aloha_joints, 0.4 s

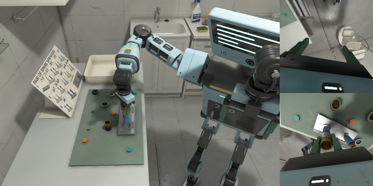R joints 68 111 -47 127 100 -77 -139, 307 -493 146, 0 0 -100, -35 -94 0, 34. L joints 150 10 -76 76 119 -115 76, 431 23 450, 0 0 -100, 0 100 0, 110. Torso joints 398. Base. Camera 931 -20 912, -65 -40 -64, -52 85 0
[2.623, 0.176, -1.325, 1.320, 2.081, -2.004, 1.331, 1.00, 1.189, 1.945, -0.827, 2.213, 1.746, -1.339, -2.428, 0.31, 0.398, 0.000, 0.000, 0.000]

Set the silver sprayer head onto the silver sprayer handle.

[2.623, 0.176, -1.324, 1.321, 2.081, -2.004, 1.331, 1.00, 1.184, 1.940, -0.826, 2.216, 1.737, -1.338, -2.418, 0.26, 0.398, 0.000, 0.000, 0.000]
